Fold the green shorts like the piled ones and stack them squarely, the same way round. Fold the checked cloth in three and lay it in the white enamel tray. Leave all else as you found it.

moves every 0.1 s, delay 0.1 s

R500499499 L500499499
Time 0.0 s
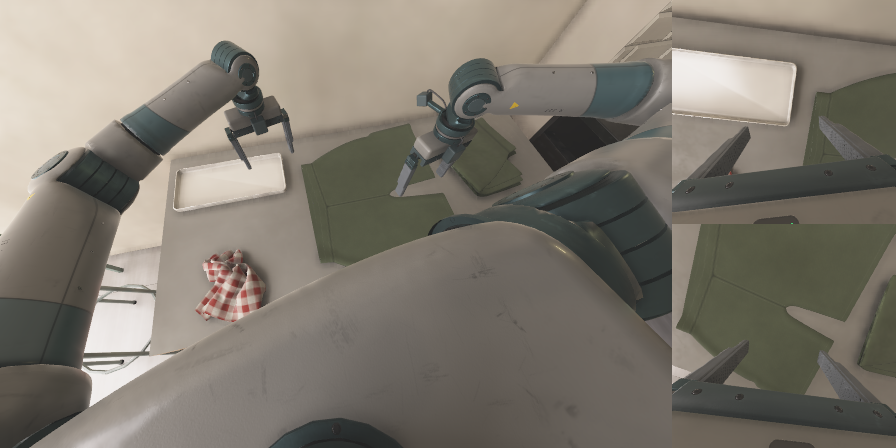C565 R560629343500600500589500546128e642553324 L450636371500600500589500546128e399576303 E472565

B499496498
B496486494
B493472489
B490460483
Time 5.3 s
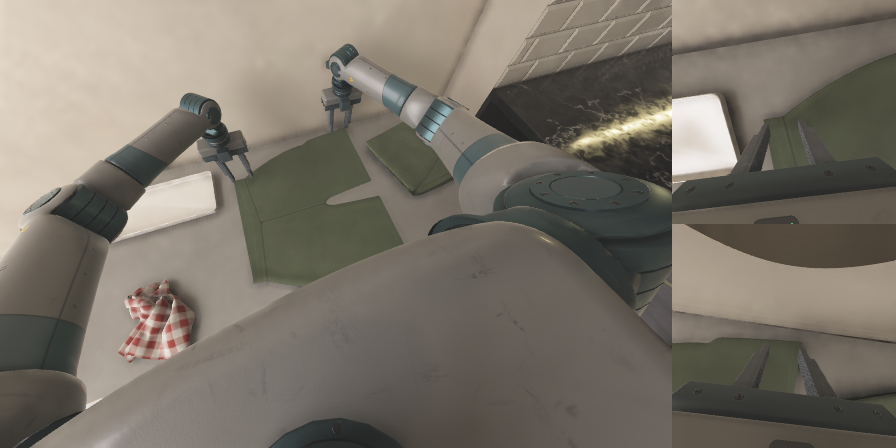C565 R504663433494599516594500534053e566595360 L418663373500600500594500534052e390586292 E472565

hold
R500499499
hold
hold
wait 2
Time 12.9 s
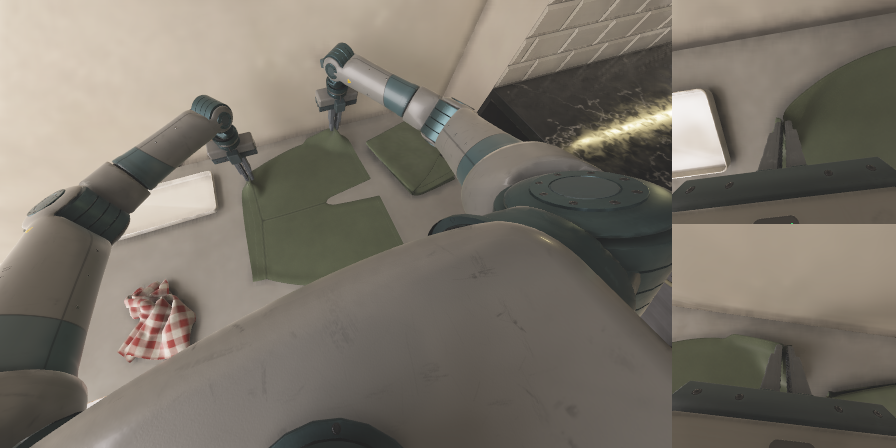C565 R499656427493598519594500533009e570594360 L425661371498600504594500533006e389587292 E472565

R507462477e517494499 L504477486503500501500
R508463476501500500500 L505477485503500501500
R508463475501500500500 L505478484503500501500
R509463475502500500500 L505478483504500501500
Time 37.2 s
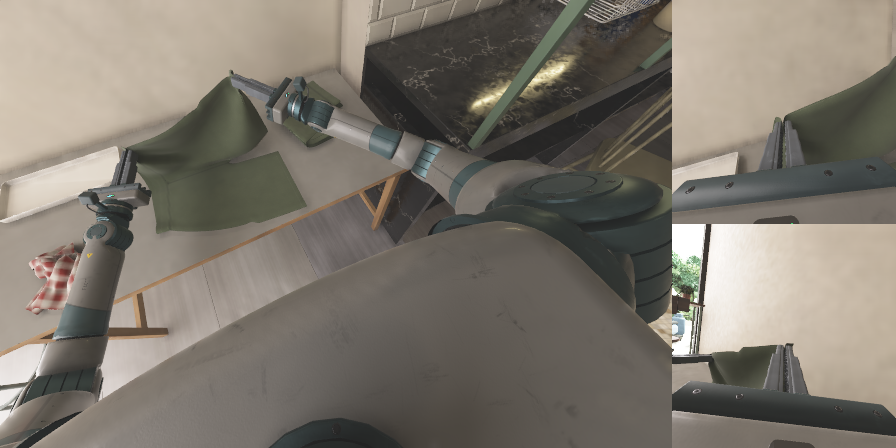C565 R429600410408482534534500594004e567614348 L348628369484498599599500516006e375625218 E472565

R514521469 L511513478493501499500e471469482
R514522469 L511513479493501498500e477474485
R515523469499500499500 L511514480493500498500
R516524469498500496500 L510514481492500499500
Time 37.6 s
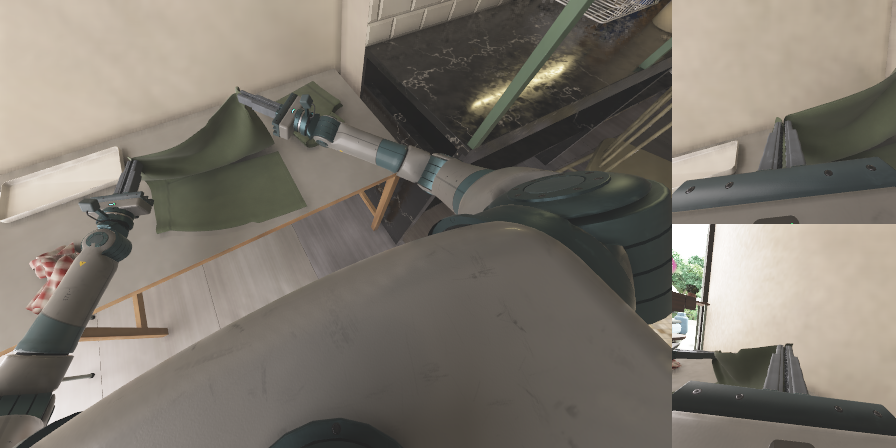C565 R433606400407483533534500594004e573620341 L352632362484506599599500516006e365615211 E472565

R516525470498500494500 L509514481492500499500
R516527470497499493500 L508514482493500499500
R515528471497499493500 L509514483493500499500
R515529472497500493500 L509513484494501499500
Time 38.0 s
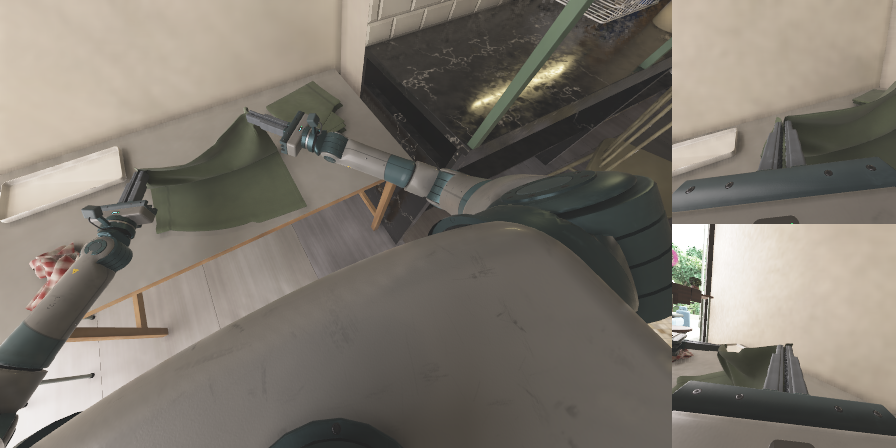C565 R439616389406490534534501594004e581626332 L355638355484515598599500516006e359607207 E472565

R515528472498500493500 L508513485494500499500
R515529472498500493500 L509514485494501499500
R515529472498499493500 L508514485493500499500
R515530472497499492500 L508514485493500499500
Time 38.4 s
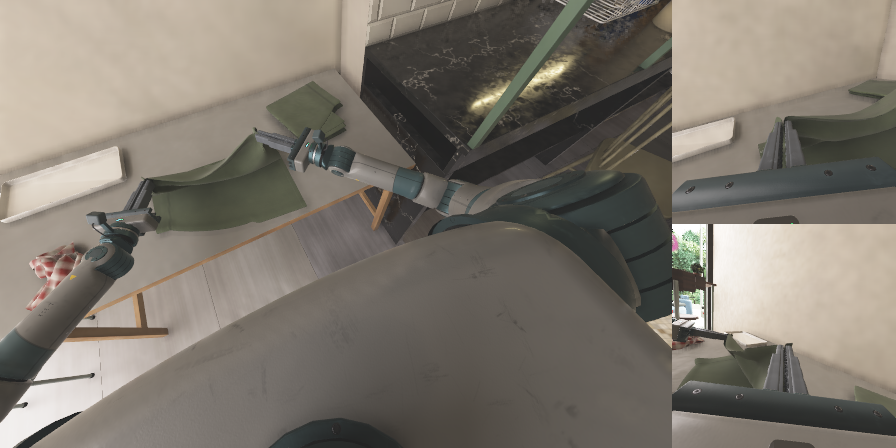C565 R443625381406498534534500594004e586628327 L357642351484521596599500516006e357604205 E472565

R515529472497499492500 L508514485494500499500
R514529472497500492500 L508514485494500499500
R514529471498500493500 L508514485495500499500
R515529472498500493500 L508513485495500499500
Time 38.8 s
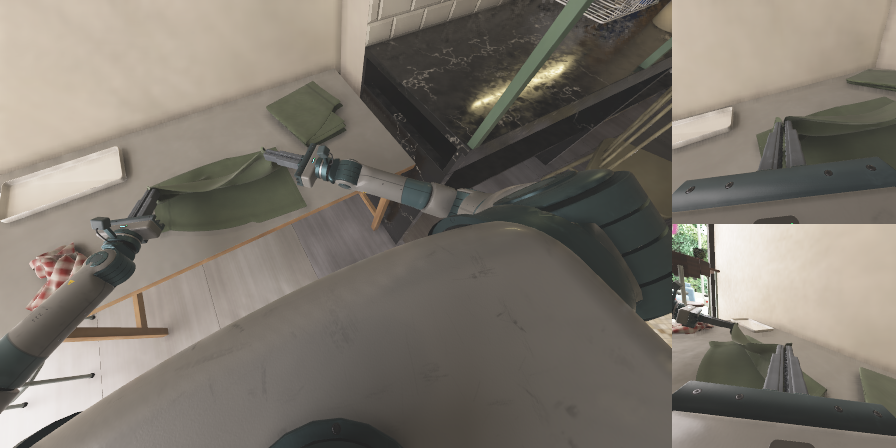C565 R448635372406508533533500594004e591630321 L360647346485528595599500516006e355601203 E472565

R515529472498500493500 L508514485495500500500e497494497
R515528473497500493500 L508513486495501500500e497494497
R513526475497500493500 L507512488496500500500e497495498
R512522479498500494500 L506510489496500499500
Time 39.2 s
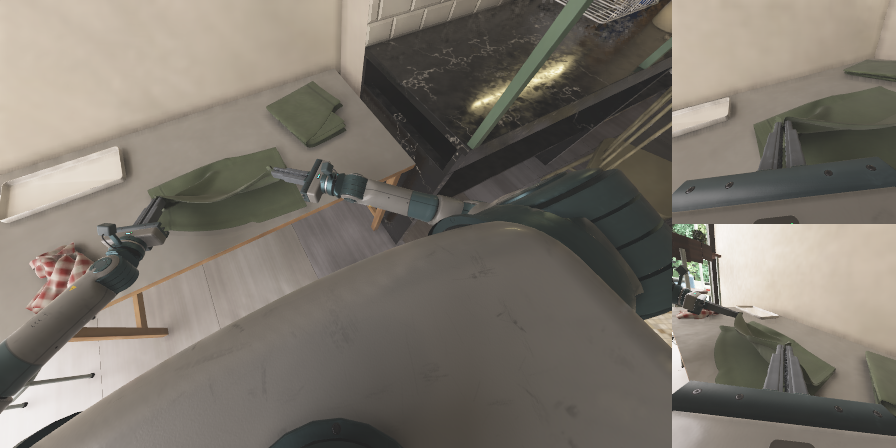C565 R452645363407516533533500594004e596632314 L362652342485534593599500516006e354599202 E472565

R509517483498500495500 L505507491
R507512488499500496500 L503505494
R504507492 L502502496499500500500
hold
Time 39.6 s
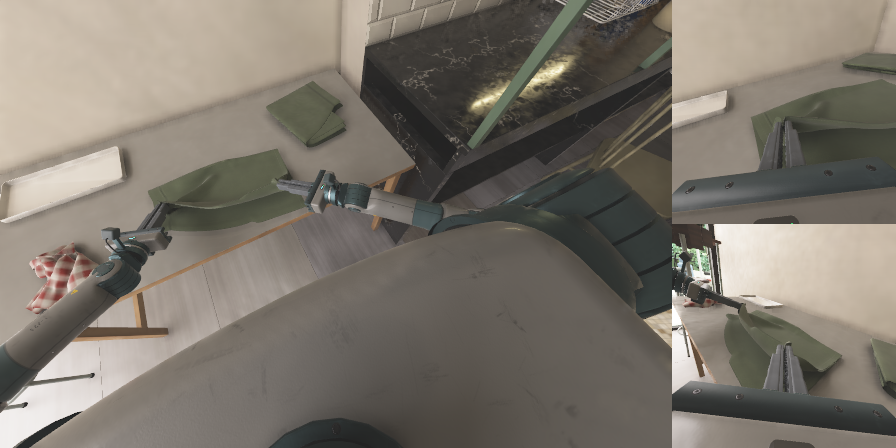C565 R455651357408523533534500594004e598633309 L364655339485537592599500516006e353598201 E472565

R501500498
hold
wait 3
R503504496 L501502499
R506509492 L501504498
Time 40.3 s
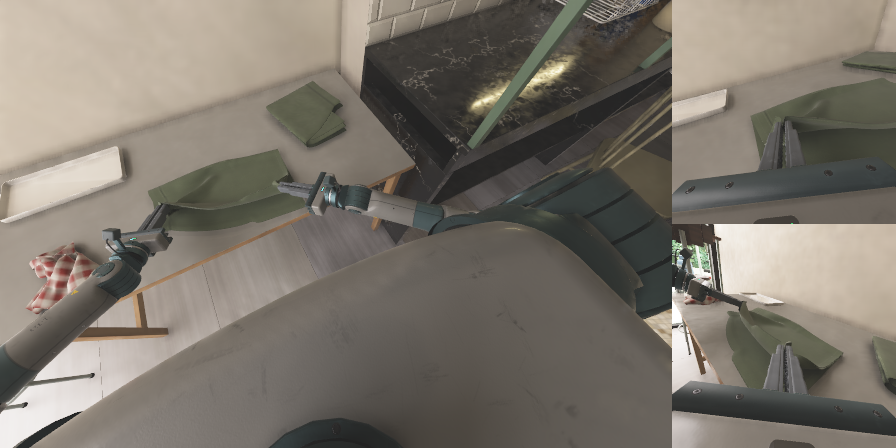C565 R456652356409524533534500594004e598634308 L364656339485538591599500516006e353598201 E472565

R507512489 L502506497
R508513488499500500500 L502506496
R508513488 L502507496
R508513489 L501507497
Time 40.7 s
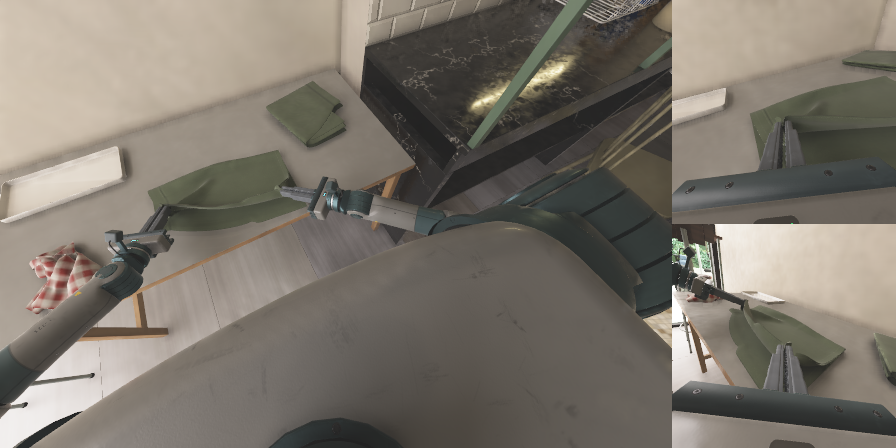C565 R457656354409524533534500594004e600634305 L364658338485538591599500516006e354599201 E472565

R505509492
L501502498
hold
hold
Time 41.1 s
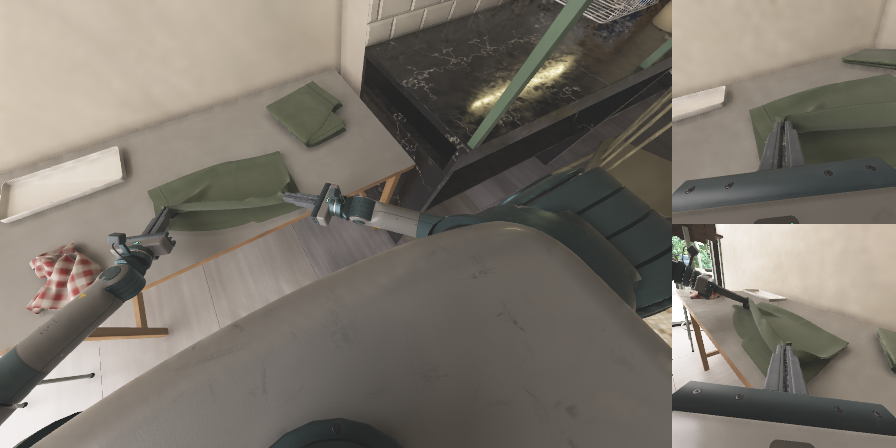C565 R459660351409524532534501594004e601635301 L364660337485538591599500516006e355600200 E472565

hold
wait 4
R502499500501500500512 L501498500500500500509
R502499500501500499528 L501498500500500500526
hold
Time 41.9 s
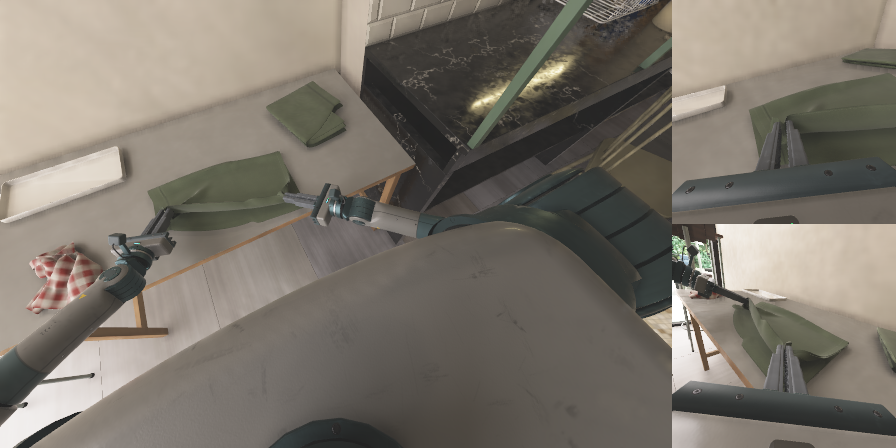C565 R459660351409524533534501594014e601635301 L364660337485538591599500516015e355600200 E472565

R501499499501500500509 L501499499500500500509
hold
R502499499500500500500 L501499498
R507499496 L502498494
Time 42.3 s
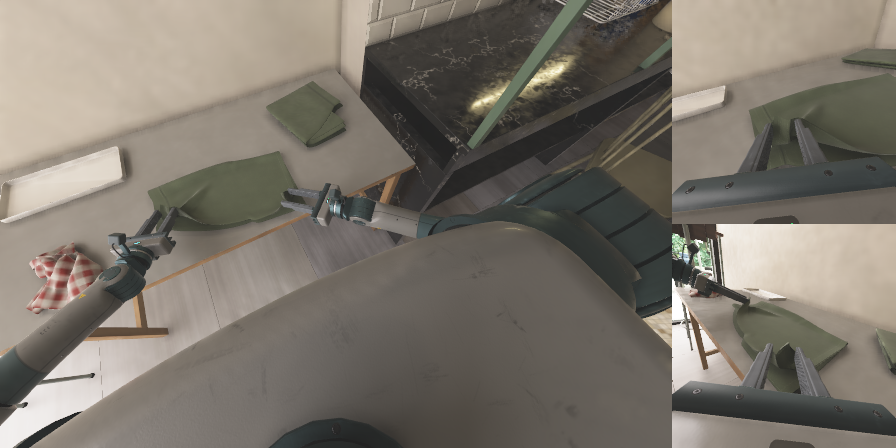C565 R459660351409524533534499594041e601635301 L364660337485538591599500516041e355600200 E472565

R514498493499500499500 L504497488499500500500
R523496489499500498500 L506493479498500500500
R529493487499500497500 L507489471498500500500
R531490489499501496500 L508486466496500500500
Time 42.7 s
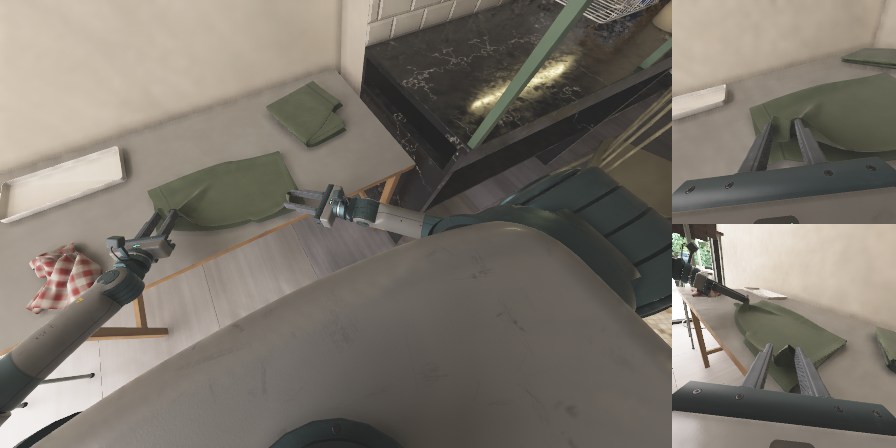C565 R463659349409526533534500594041e604634299 L365659334485539591599500516041e354599197 E472565

R530488490498501494503 L508484465495499499500
R527484493497502492500 L508481466492498499500
R524479496496502490500 L507479467491498498503e486462487
R522475497496503489500e513487508 L506477467491498498500
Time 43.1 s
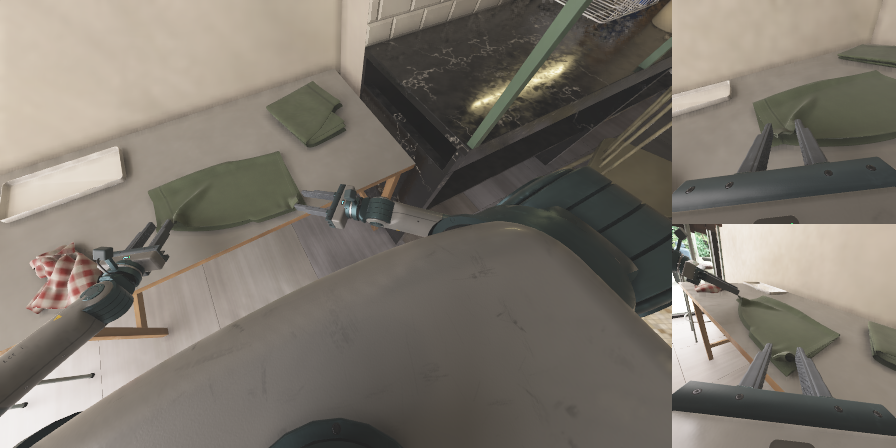C565 R474655346412534533535500594044e615628298 L368653322484545588598500518041e350587189 E472565

R521473498496503489500e510487512 L506477468491498498500
R518475498496502490500e507488513 L506478472492498499500
R515478499497502492500e505489515 L505481476493498499500
R511483499498501494500e503491514 L504485482495499499500
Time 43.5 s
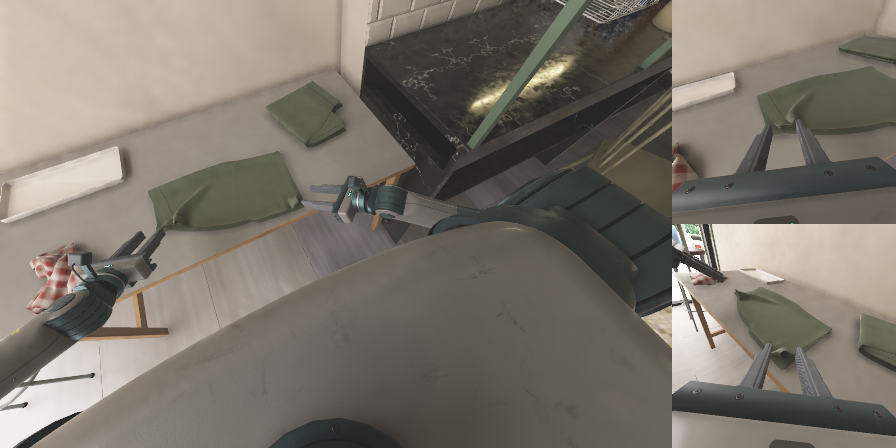C565 R480648345417545534538499593044e617624301 L369647312483553583598500520044e347578186 E472565

R508487500498501496500e502494511 L502489487496499499500
R505491500 L502493492
hold
R501498499
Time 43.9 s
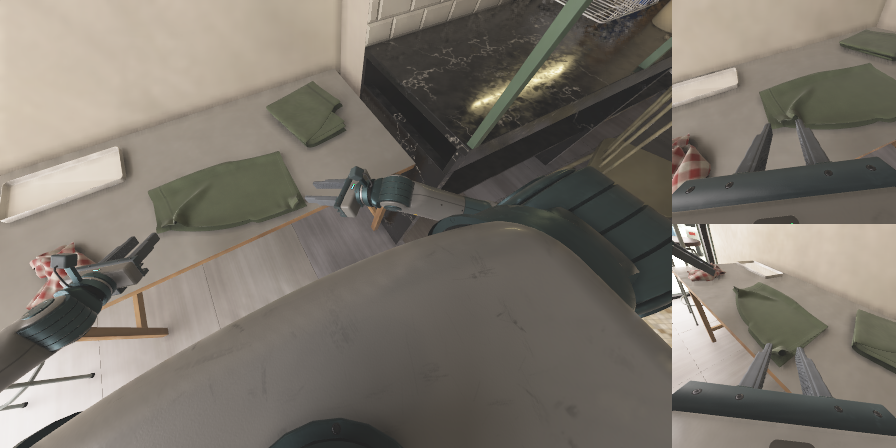C565 R483643345420550534539500592044e618622304 L370643307483557580598500521044e346572183 E472565

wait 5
R500500500
hold
hold
R501500499
hold
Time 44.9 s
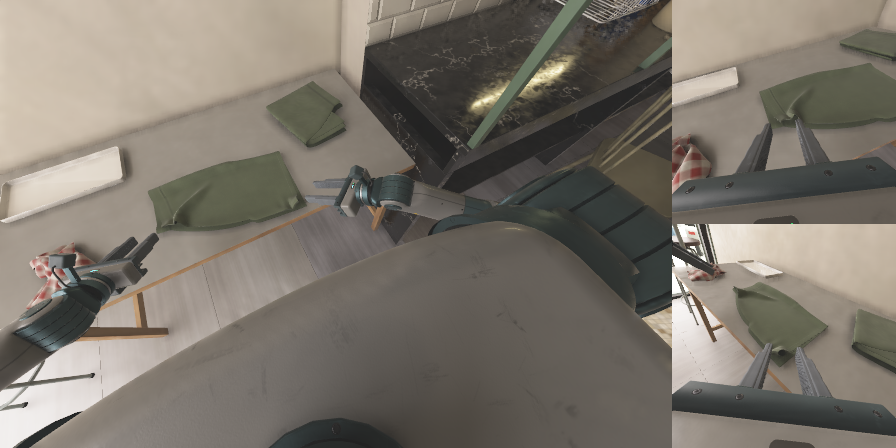C565 R482643345420550534539500592044e618622304 L370643307483558580598500521044e346572183 E472565

hold
R495499499499501497496 L504499505497500499495
R488499500497502493487 L507500512493499498486
R479500500494504488500 L512501521488498497500
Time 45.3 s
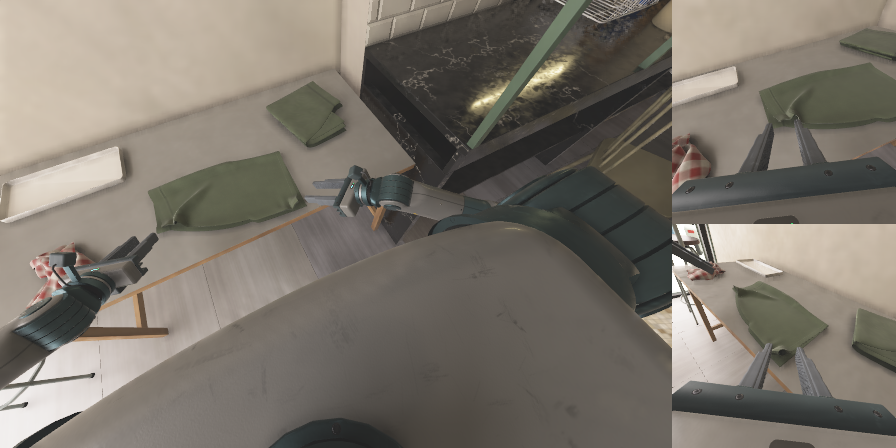C565 R482643345421552534539500592032e617622305 L370642308483559579598500521030e346572184 E472565

R473501501492505484490 L515502526483497496491
R470502499490506482500 L517504528480497495500
R471501499490506481491e417515546 L518505527479497495490
R472501498490506481500e419502551 L518505525479498495500
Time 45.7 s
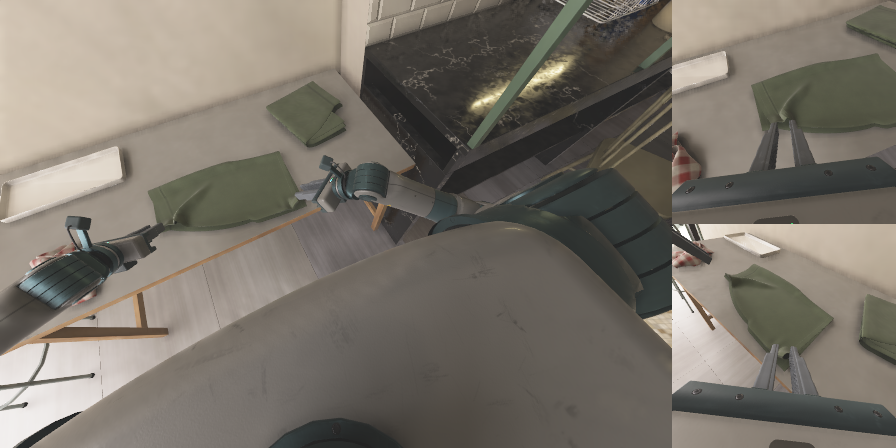C565 R473644345434567532545501589012e599631313 L375644317483573566597499525011e345577197 E472565

R474501499490506480488e422491554 L518505523479498495489
R476502498489506480500e426484551 L516506521480497495500
R477504498489506480500e429479547 L515508519480497495500
R476509497489507481500e434476541 L516513518481497495500
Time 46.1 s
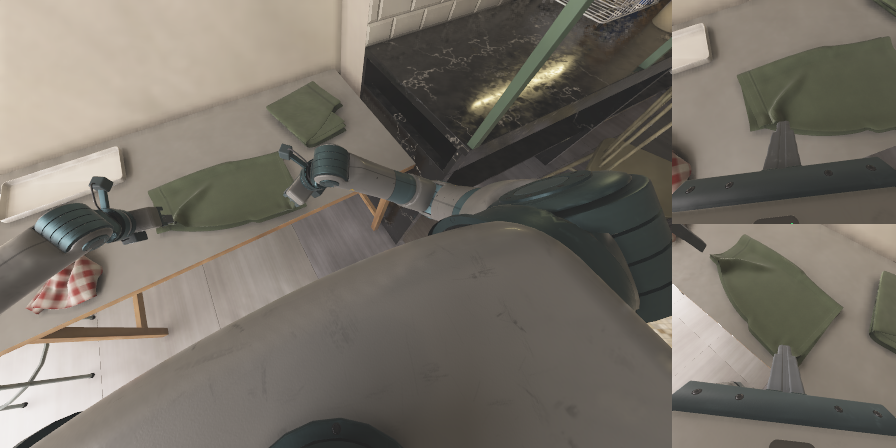C565 R463645345455585527552501585000e567629333 L381647325487589544596500528000e346580223 E472565

R474515497489508483500e440474536 L517518518483498495500
R473525497489509484500e448474529 L517524517485498495500
R474533497489509486500e454475524 L516528516486498496500
R477538497489509486500e459476520 L514530514487498496500
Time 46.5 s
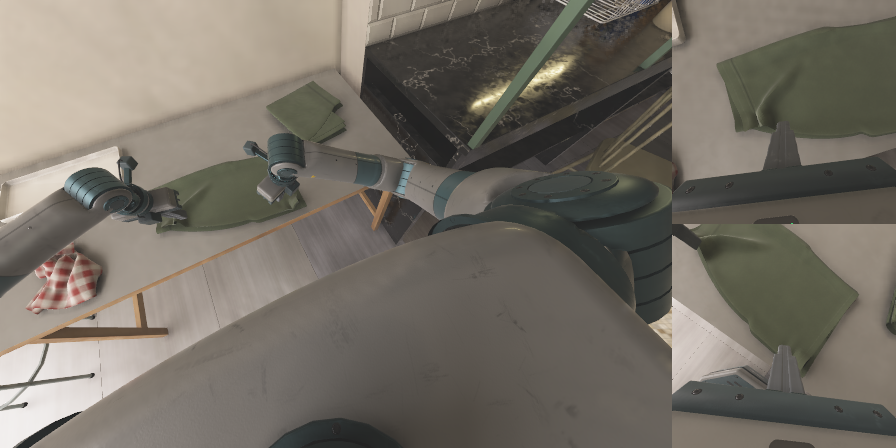C565 R454653344475595519560500580000e548620343 L386654331492596527595500531000e350584239 E472565

R482538498489509487500e463477517 L511531511487498496500
R490533499491507489500e474479515 L503528508489498496500
R499526501493505492500 L496524504491499497500
R506516502496503495500 L490516499
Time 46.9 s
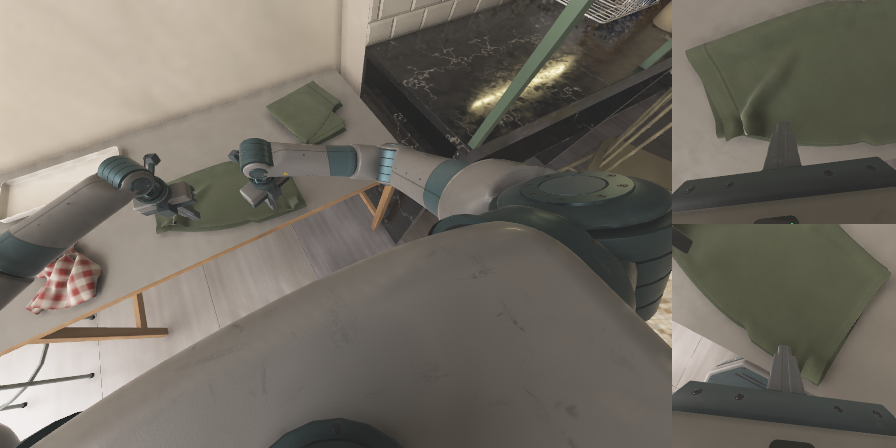C565 R449664343489599511567500575000e540615347 L388663334495599514595500533000e354586247 E472565

R511508502497501497500 L489508496497500499500
R512503503 L488503496
R512501503 L488500497
R513500504 L486500498
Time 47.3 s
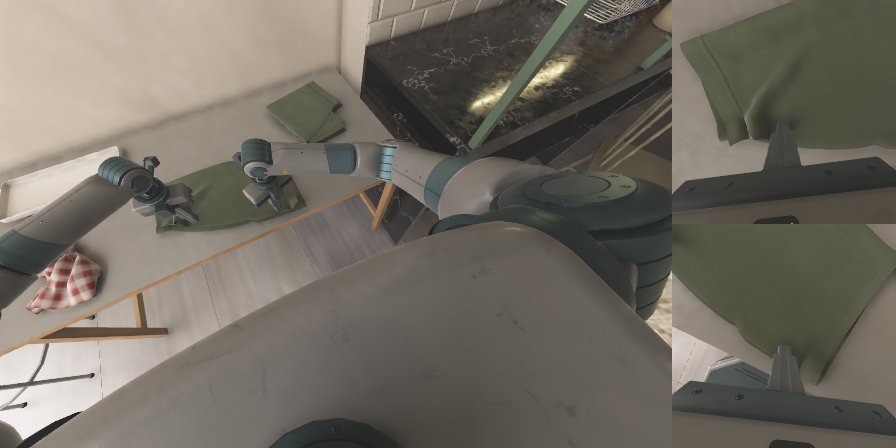C565 R452667344493599508568500574000e540613349 L384667333497599510594500533000e355587248 E472565

R515500504 L484499498
R517500504 L482499497
R517500504 L482499496
R517499504 L481499495
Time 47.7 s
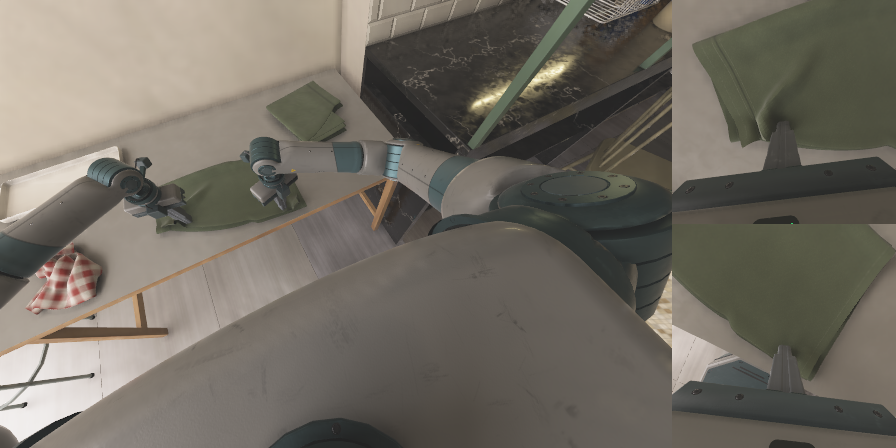C565 R457667346492599507568500574000e545613350 L378667333497599510594499533000e354587246 E472565

R516499504 L481499495e496494495
R516500504 L481499495
R516500504 L482499495
R516500504 L481499494
